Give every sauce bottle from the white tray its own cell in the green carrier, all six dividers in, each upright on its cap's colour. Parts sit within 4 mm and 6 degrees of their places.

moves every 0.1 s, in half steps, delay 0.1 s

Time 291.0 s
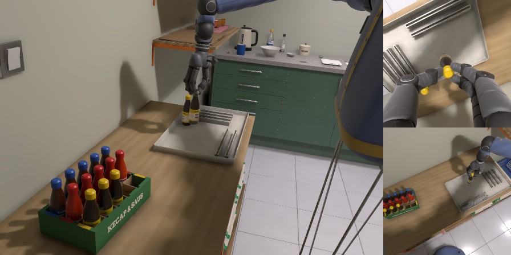C524 R515615611494600494433492426013t500482675i515516677m485518677e622494634

R465484393500490500500e439496488
R465484393499490501500e435496484
R463484391497490500500e430494481
R462486393499492499500e426496480
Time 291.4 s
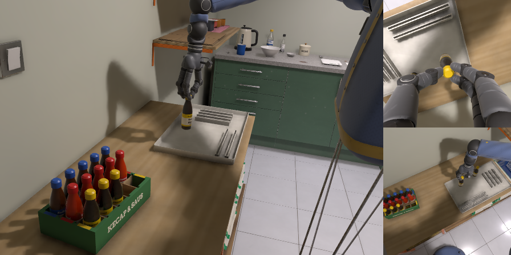C524 R507612588494600494439492421013t500482675i515516677m485518677e608492631

R462488393500492500500e420498474
R463490394500492500500e420498471
R465492393499492501500e422500467
R465492393499492501500e422500464
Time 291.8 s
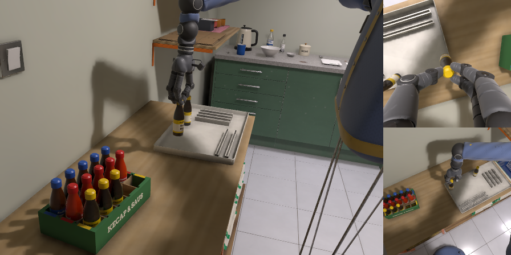C524 R498611565495600494444492418013t500482675i515516677m485518677e590490626

R463494394499494501500e422502461
R462494393500494500500e419500458
R465496393500494500500i500483493e418508454
R465496393499494501500i500487495m500477490e419506447
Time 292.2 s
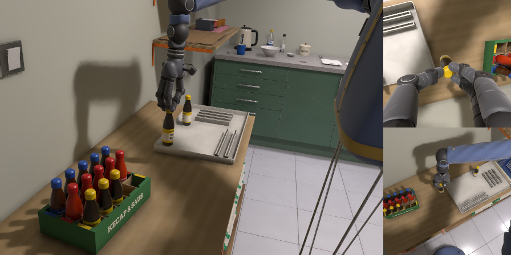C524 R489610543496600493448492415011t500482675i515512676m485519678e572489617

R465498393499494501500e422504447
R465496393500494500500e422508444
R462492393499494501500e421504434
R465500393500494500500e424508431
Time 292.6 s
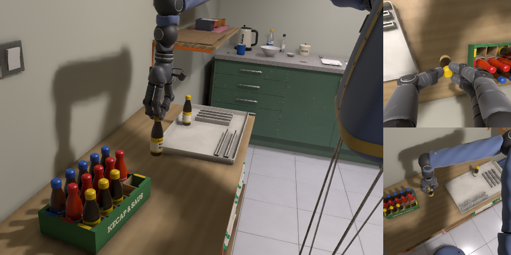C524 R481610520496600493452492413011t500482675i515512676m485519678e553489604

R462494393499494501500e428508430
R462494393499494501500e431508427
R465496393499494501500e433508423
R465498393500494500500e434508419
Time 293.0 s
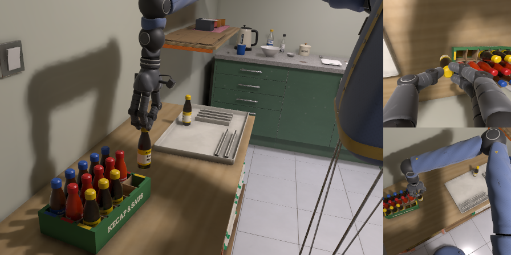C524 R472610498496600493456492411011t500482675i515512676m485519678e537490589

R465494393499494501500m500476489e440506419
R467498396499494501500
R473494416500494503500
R480498439
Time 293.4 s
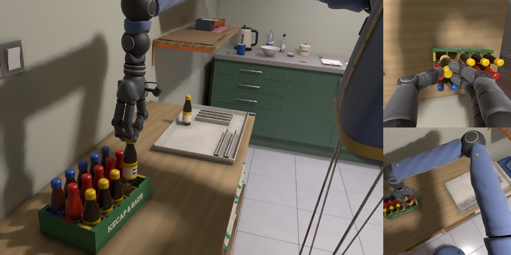C524 R464610476497600492460492409011t500482675i515512676m485519678e523491571

R491496467
R497496489
hold
Ri500488496
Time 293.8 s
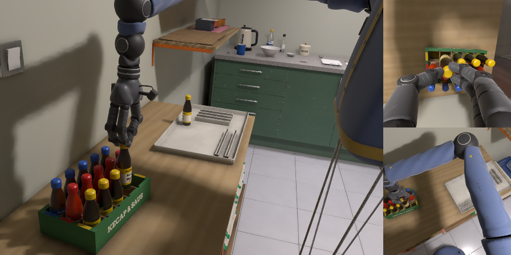C524 R462610470496600492461491408011t500482675i515512676m485519678e519492564

hold
hold
hold
R502498496
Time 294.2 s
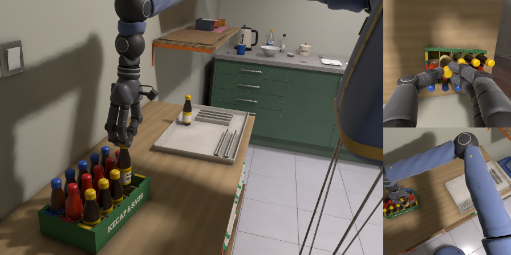C524 R462610470496600492461491408011t500482675i515512677m485519678e519492564

R502498496
hold
hold
R503506494499500496500
R504520493497500491500
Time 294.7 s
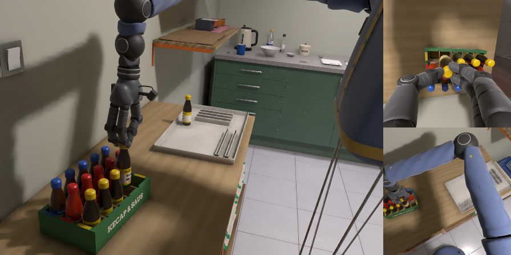C524 R462611470496600492461491408011t500482675i515512677m485519678e519492564

R503542494
R500558497i500489495m500475488e494540494
R501562499499500499500e494536494
R501554499e494536494
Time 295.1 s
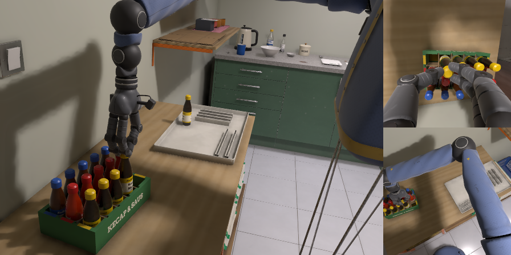C524 R462619469500600491461492408011t500482675i515512677m485519678e518499562

R503538497
R503522497t500519492i500492497m500481492
R501510499t500507498i500497499m500493498
Rt500499500i500501500m500501500
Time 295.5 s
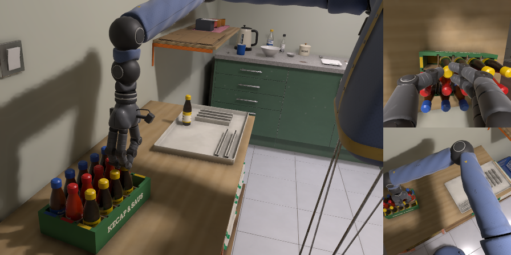C524 R462628469501600490461491408011t500482675i515512676m485519678e517504561

Rt500498500i500502500m500502500
R500510497t500497500i500503500m500503500
Rt500497500i500504501m500502500
Rt500497500
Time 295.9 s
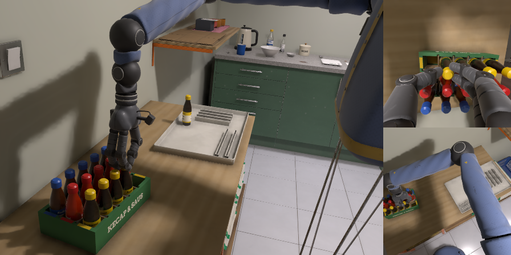C524 R462629469501600490461491409017t500479676i515514676m485523678e517505561

hold
Rt500501500i500501500
R501496499
R503496500
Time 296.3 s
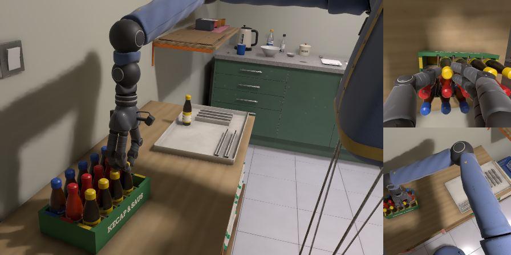C524 R462629469501600490461491409022t500476676i515517677m485524678e517505561

hold
hold
hold
R502470496
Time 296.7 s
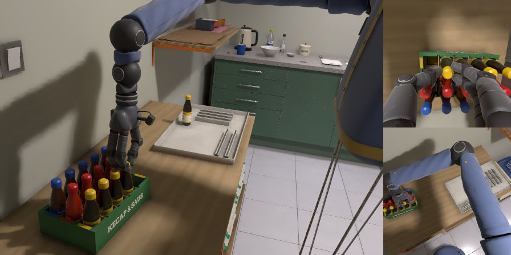C524 R463629470501600490461491409021t500478676i515518677m485524678e517505562

R503446503t500497500i500505500m500502500
R510442531501502501500t500496501i500507501
R519454564501504501500e534468559
R524472590500506500500t500497501i500504501m500501500e546478572
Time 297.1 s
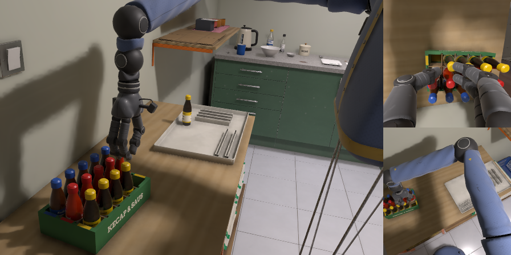C524 R464620474499600491460491409027t500475676i515523677m485525678e519500565

R527492601500508500500e553494576
R530504604501508499500i500502500e555500575
R527498604501506499500
R527500601501506499500
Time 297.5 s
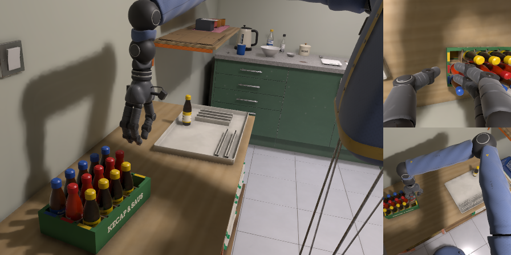C524 R470618497499600491455491411030t500473677i515526678m485526678e531496582

R530504601500508500500
R528498603501508501500e569494570
R528500605501508501500e569490564
R530498604503508500500
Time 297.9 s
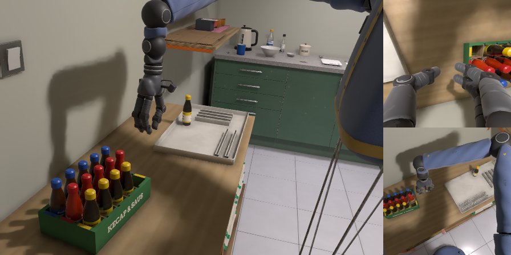C524 R476619519498600491450491414031t500473677i515526678m485526678e545495598

R530498604501508499500
R527500604501508499500
R527500604501508501500e571498549
R528500603501506501500e571496546
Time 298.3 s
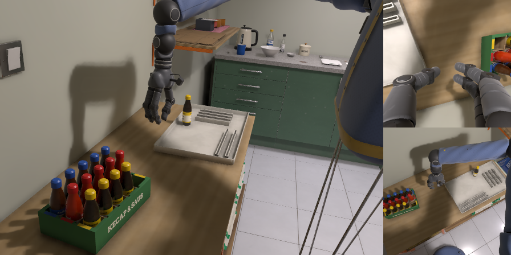C524 R482619542497600491445491417031t500473677i515526678m485526678e561495610

R528498603501506501500e568498540
R528500603501508499500
R528498603501508499500
R528500603501508501500
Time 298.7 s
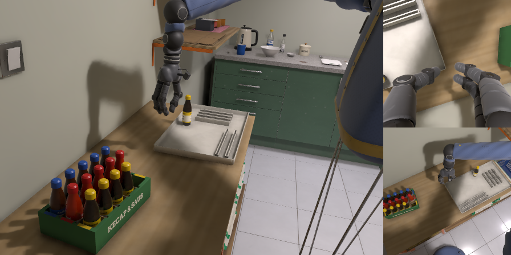C524 R488620565497600492441491420031t500473677i515526678m485526678e577494620

R528500603501508501500e567504530
R530500604501508501500e557496523
R528498603503508500500
R528496603503508500500
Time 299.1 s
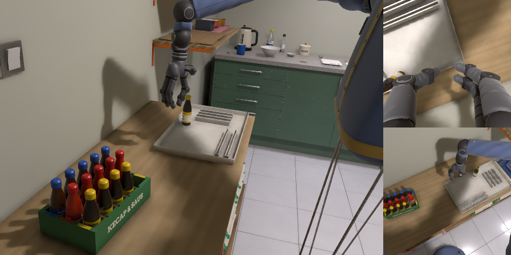C524 R494620589495600492436491424031t500473677i515526678m485526678e592494626

R531502603503508500500
R527496604501508501500
R528498603501508501500e541500511
R528498603501508501500
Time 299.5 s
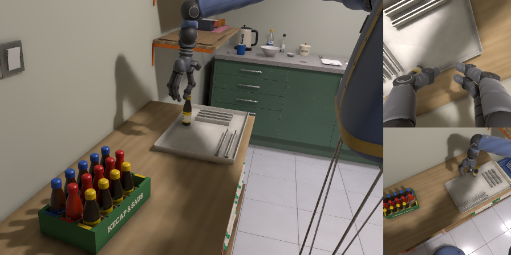C524 R500621612495600493432491428031t500473677i515526678m485526678e604495630

R528498603501508501500
R528498603503508500500
R527498598503506500500e518502505
R522498581501506501500
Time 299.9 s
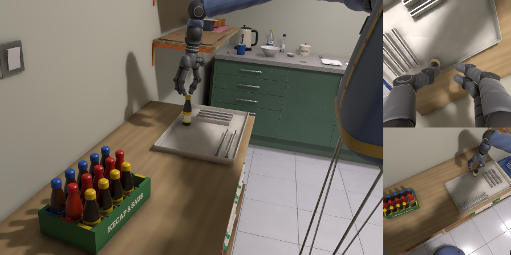C524 R506621635494600494428491431031t500473677i515526678m485526678e612496632

R517496558
R511498529501502499500
hold
hold
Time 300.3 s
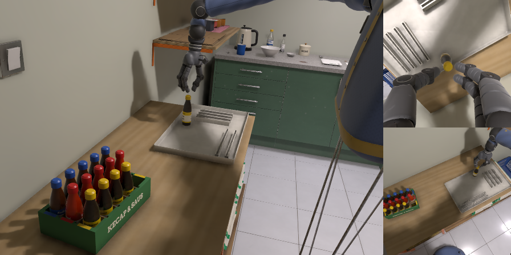C524 R509621646494600493426491433031t500473677i515526678m485526678e615495633

hold
hold
hold
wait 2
R500512494
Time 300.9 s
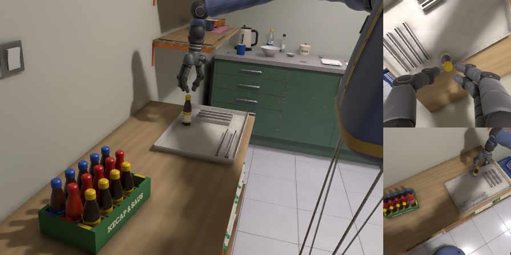C524 R509621646494600494426491433031t500473677i515526678m485526678e615495633

R499526493501500501500t500505500i500496500m500495500
R499532496
R501526499t500505500i500496500m500495500
R501520499t500505500i500495500m500494500
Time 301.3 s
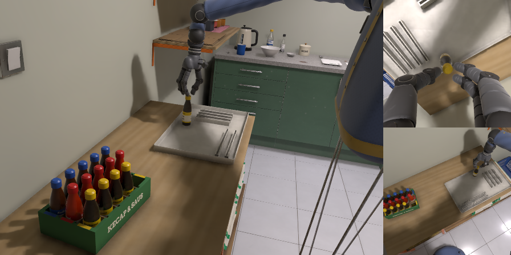C524 R509626645493600494426491433024t500476677i515524678m485523678e613498633

R503514497t500505500m500495500
R502506496t500505500i500495500m500499500
Rt500505498i500497499m500495498
Rt500515493i500488496m500487495
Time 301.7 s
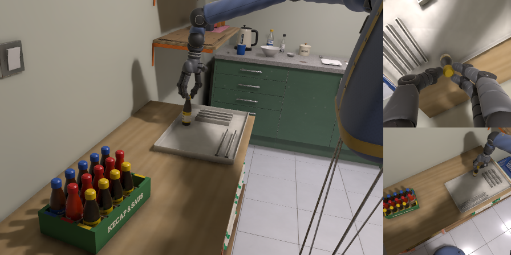C524 R509630645493600494426491433017t500480677i515520678m485519679e613499633

Rt500525487i500480491m500479491
Rt500527486i500479491m500477490
Ri500479491
R503492497
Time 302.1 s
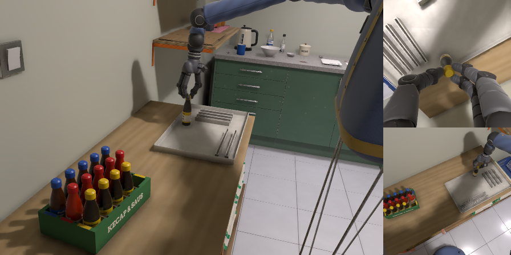C524 R509631645493600495426491433013t500483676i515519677m485518678e613499633

R502472496e496490498
R500446492e503480500
R494432470500498500500e499478499
R489432442500494500500e496480498
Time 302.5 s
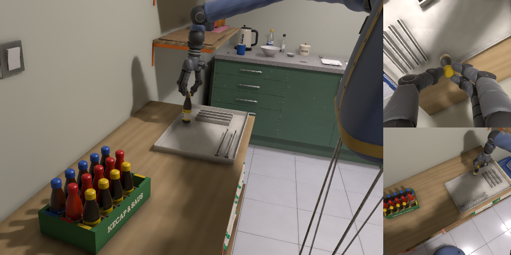C524 R509626645493600495426491433013t500483676i515519677m485518678e614497633

R481450416500492500500e482484495
R477474400499490499500e468490492
R475484392499490499500
R473482390500490500500
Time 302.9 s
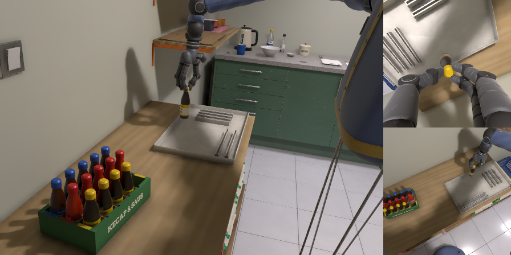C524 R505616629493600494430491429013t500483676i515519677m485518678e612493632

R476484390500488500500
R476484390500488500500e452496487
R475482392499490499500e447490484
R475484392497490500500e444494481
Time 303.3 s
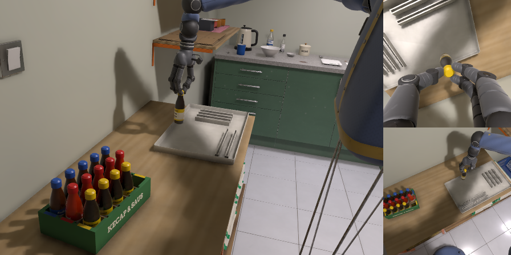C524 R499613606494600495436492423013t500483676i515519677m485518678e604492630

R476486390499490501500e445496480
R475486392500490500500
R476488390500492500500
R476490390499492501500
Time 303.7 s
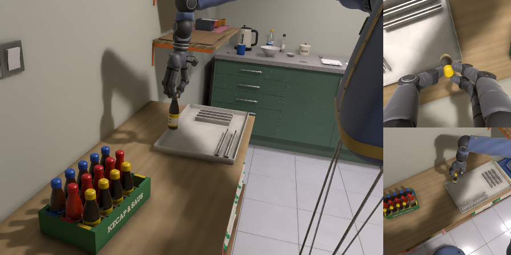C524 R493611583495600494442492419013t500483676i515519677m485518678e592489626

R476492390499492501500e437500471
R475494392499492499500e429498466
R473494390499492499500e429500463
R476498390500494500500e430504461
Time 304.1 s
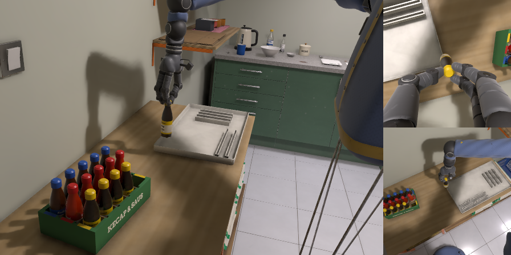C524 R487610560495600493447492416013t500483676i515519677m485518678e577489619

R476498390500494500500e432504460
R476496390499494501500e430504456
R476496390499494501500e429508449
R476494390499494501500e431506447
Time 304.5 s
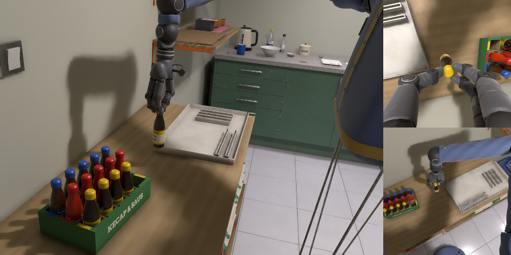C524 R481611537495600493451492413013t500483676i515519677m485518678e561489610

R476498390500492500500e429512443
R473494390500492500500e428506436
R476498390500494500500e431506433
R476494390499494501500e435504432
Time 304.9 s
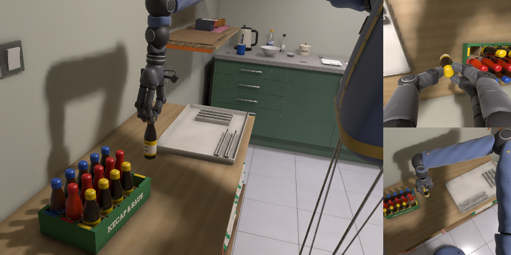C524 R475611514496600493455492411013t500483676i515519677m485518678e545490596

R477496392499494501500
R479496396499494501500
R481496413499494501500
R486496436
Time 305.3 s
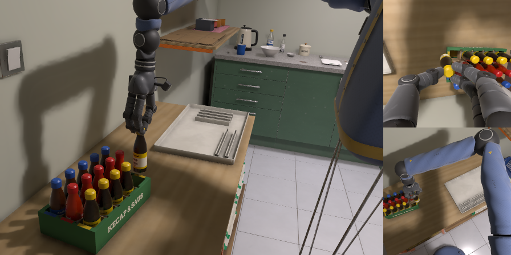C524 R469610491496600492459491409013t500483676i515519677m485518678e531491581

R494498464500498500500
hold
hold
hold
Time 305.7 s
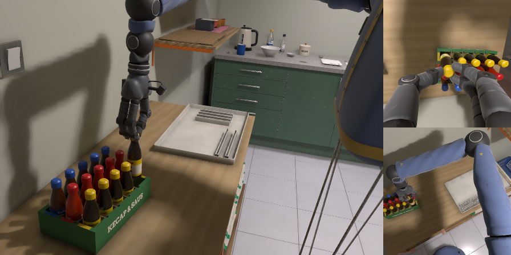C524 R467610482496600492461492408013t500483676i515519677m485518678e526492575

R502512496e497508497
R502530496499500499500e497520497
R502548496e496534496
R502556496e496542496
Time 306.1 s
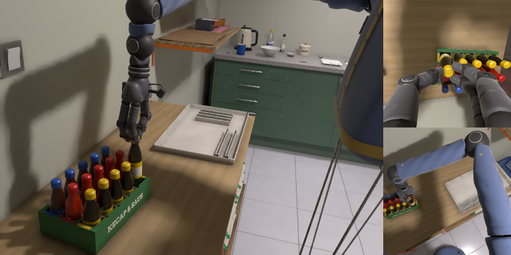C524 R467614482497600492461491408013t500483676i515519677m485518678e525493574

R500554497t500525488i500478491e496538498
R503550500e496534498
R501530499e499522499
R503520497t500519491i500483493m500483493
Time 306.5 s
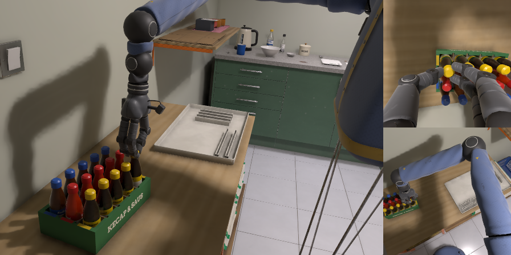C524 R467626482497600492461491408013t500483676i515519677m485518678e524501573

R503508497t500507497i500494498m500494498
R503502497t500499500i500501500m500501500
Rt500498500i500502500m500502500
R501502499t500497500i500503500m500503500
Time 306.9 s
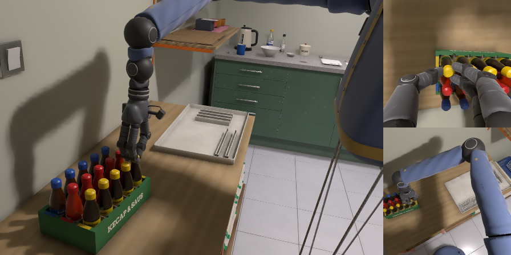C524 R467629482497600491461491408016t500481676i515520678m485519678e524503573

Rt500497500i500503500m500503500
Ri500503500m500503500
R503494497
R503474497t500498500i500500501
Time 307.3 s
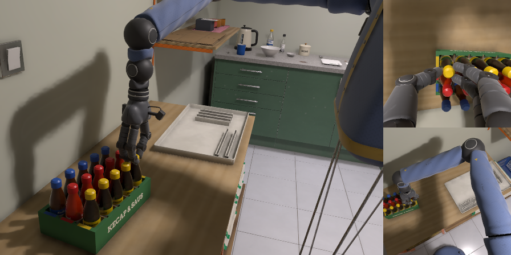C524 R467629482497600491461491408023t500478676i515523678m485522678e524503573

R499452496t500494500i500503500m500504500
R486432491503500500500t500486500i500511500m500512500
R472420482t500479500i500520500m500520500
R454422475504500499500t500477500i500523500m500523500e476452457
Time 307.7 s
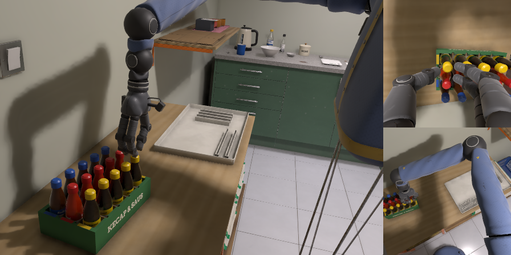C524 R466621482496600492461491408034t500471676i515527678m485527678e524498573

R439430467506500497500e465446434
R433434464507500496500e464422421
R432436466506500497500e467430418
R433432467507500499500e472446424
